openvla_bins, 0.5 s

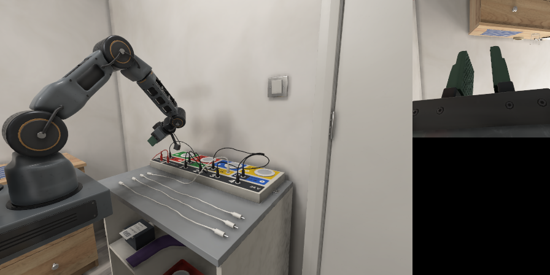R -256 15 931, -70 55 46, -31 35 -88, 26. Base. Camera 1140, -3 -98 -18

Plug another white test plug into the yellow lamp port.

110 191 148 110 151 166 69 128 128 128
